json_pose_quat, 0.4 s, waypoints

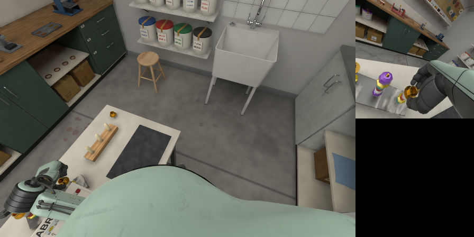R 422 411 145, 0 -1 -100, 98 20 0, 36, tips 19 29 148, 30 83 150, 8 83 149, -13 48 79. Base. Camera 97 -24 878, 53 -18 -83, -32 -95 0
{"arm": {"position": [0.422, 0.411, 0.145], "rotation": [0.001, 0.631, 0.775, -0.003], "gripper": 0.036, "thumb": [0.019, 0.029, 0.148], "index": [0.030, 0.083, 0.150], "middle": [0.008, 0.083, 0.149], "ring": [-0.013, 0.048, 0.079]}, "base": [0.000, 0.000, 0.000]}

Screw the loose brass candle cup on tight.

{"arm": {"position": [0.422, 0.412, 0.144], "rotation": [-0.003, 0.380, 0.925, 0.000], "ring": [-0.013, 0.048, 0.080]}}
